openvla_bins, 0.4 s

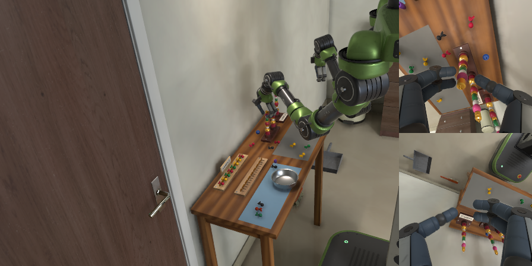R 648 -288 1961, 14 85 50, -4 51 -86, 25, tips 0 -21 129, 12 20 131, -12 20 130. L 347 -91 1887, 15 84 52, -56 -36 75, 30, tips 0 24 130, 12 -23 131, -12 -23 131. Base. Camera 1880, -15 -85 -51

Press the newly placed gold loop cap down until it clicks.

128 128 128 128 128 128 50 128 128 128 128 128 128 128 128 128 128 125 125 128 128 128 44 128 126 127 128 130 128 128 129 128 128 128 128
